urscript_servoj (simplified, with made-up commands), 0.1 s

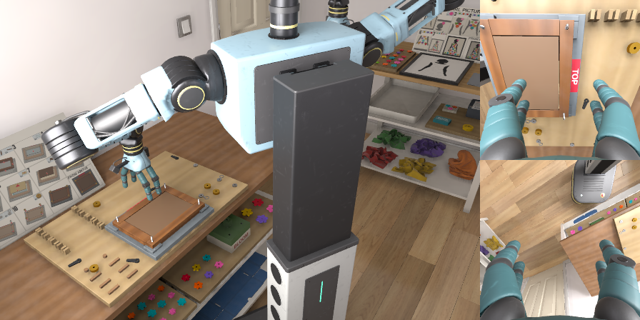R joints 20 115 -13 126 -66 83 118, 341 -369 425, 0 0 -100, 0 100 0, 112, tips 19 -66 131, 19 66 131, -19 66 131, -19 -66 131. L joints 15 71 -47 114 60 -72 -113, 355 330 128, 0 0 -100, 88 47 0, 99, tips 19 57 134, 19 -58 134, -19 -58 133, -19 58 134. Torso joints 829. Base. Camera -734 470 904, 76 -34 -55, -43 -90 -4
right: servoj([0.3448, 2.0051, -0.2216, 2.2027, -1.1509, 1.4509, 2.0538])
right: rq_move(0)
right: set_thumb([0.019, -0.066, 0.131])
right: set_index([0.019, 0.066, 0.131])
right: set_middle([-0.019, 0.066, 0.131])
right: set_ring([-0.019, -0.066, 0.131])
left: servoj([0.2665, 1.2426, -0.8124, 1.9826, 1.0419, -1.2480, -1.9805])
left: rq_move(28)
left: set_thumb([0.019, 0.057, 0.134])
left: set_index([0.019, -0.058, 0.134])
left: set_middle([-0.019, -0.058, 0.133])
left: set_ring([-0.019, 0.058, 0.134])
set_torso([0.829])
set_base([0.000, 0.000, 0.0000])

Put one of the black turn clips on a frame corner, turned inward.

left: servoj([0.2662, 1.2430, -0.8123, 1.9828, 1.0424, -1.2472, -1.9806])
left: rq_move(0)
left: set_thumb([0.019, 0.066, 0.131])
left: set_index([0.019, -0.066, 0.131])
left: set_middle([-0.019, -0.065, 0.131])
left: set_ring([-0.019, 0.066, 0.131])
